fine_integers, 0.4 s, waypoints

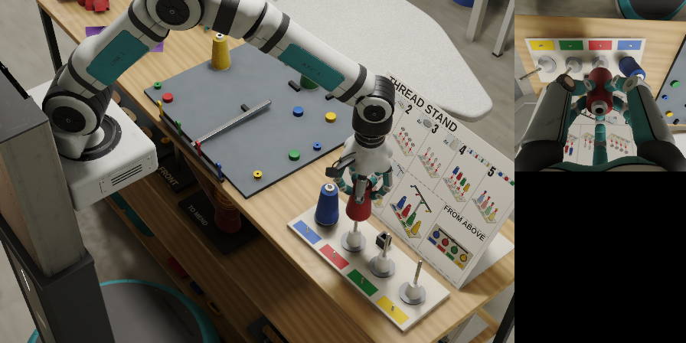R 468 -418 1042, 0 0 -100, 79 62 0, 35, tips 0 -26 147, 24 -8 146, 14 20 146, -15 21 147, -24 -8 147. Base. Camera -344 -1133 2259, 41 54 -74, 80 -60 0
46796,-41801,104244,-13721,-28240,-39,3472,0,-2595,14651,2360,-795,14605,1399,1986,14630,-1518,2090,14700,-2409,-764,14709,0,0,0

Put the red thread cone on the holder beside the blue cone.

46775,-41780,96845,-13728,-28251,-18,2008,-100,-1201,13964,777,-206,13810,490,493,13736,-594,204,13699,-405,-72,13613,0,-16,2
